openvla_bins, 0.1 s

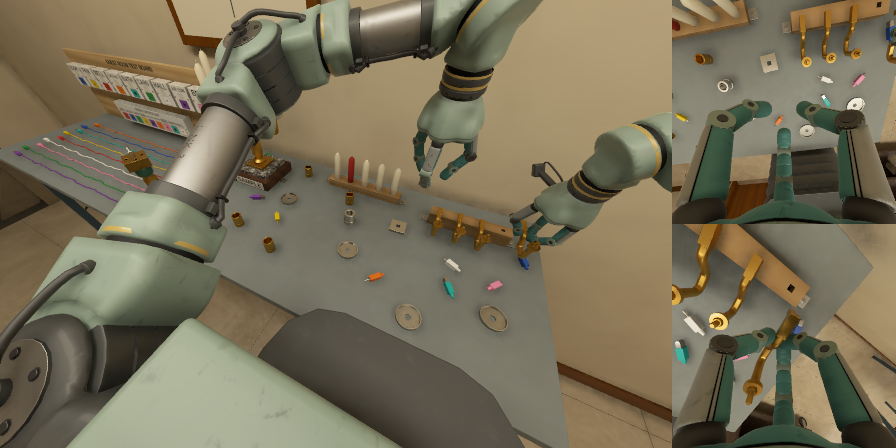R 442 22 512, 7 53 85, 94 25 -23, 5, tips 0 -19 146, 4 3 145, -7 4 145. L 185 -99 434, 7 58 81, 99 3 -11, 33, tips 0 25 147, 21 -12 147, -21 -12 147. Base. Camera 493, 0 -68 -73

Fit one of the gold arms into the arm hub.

129 133 110 126 117 119 13 128 130 127 126 127 126 130 127 126 142 133 140 131 134 136 61 128 128 128 128 128 128 128 128 128 128 128 128
